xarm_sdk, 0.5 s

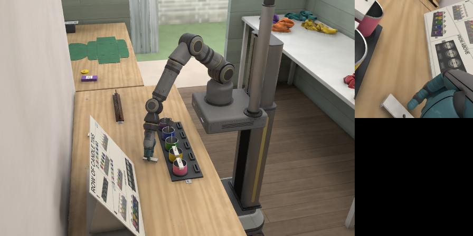R 462 306 19, 0 0 -100, 47 88 0, 10, tips 13 24 104, 13 56 104, 5 37 61. Base. Camera 623 1506 971, -19 -83 -53, -98 22 1
arm.set_servo_cartesian([461.7, 305.7, 18.6, -179.9, 0.0, 152.0])
arm.set_gripper_position(101)
arm.move_thumb(13.4, 23.9, 103.5)
arm.move_index(13.3, 55.6, 104.1)
arm.move_middle(5.3, 36.6, 61.2)
base.move(0.0, 0.0, 0.0)

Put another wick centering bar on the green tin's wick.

arm.set_servo_cartesian([461.6, 306.6, 14.9, -180.0, 0.0, 152.0])
arm.set_gripper_position(131)
arm.move_thumb(12.6, 22.9, 104.3)
arm.move_index(12.4, 56.2, 105.2)
arm.move_middle(5.4, 36.6, 62.5)
